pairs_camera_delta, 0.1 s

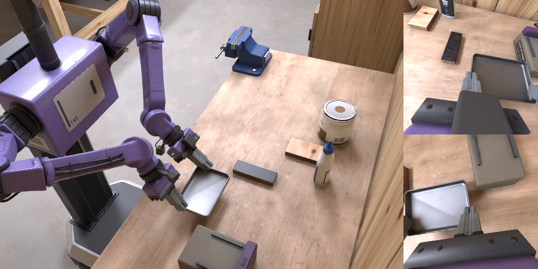R -59 199 1043, 52 74 43, -46 67 -59, 2. L 16 96 1134, 73 66 18, -45 67 -59, 2. Camera 949, -8 -69 -72

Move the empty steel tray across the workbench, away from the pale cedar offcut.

R: position x=-28 y=+3 z=+24 rotation rx=+0.3 ry=-0.1 rz=+0.5 grip=-2 | L: position x=-29 y=+3 z=+24 rotation rx=+0.2 ry=+0.1 rz=+0.3 grip=-2
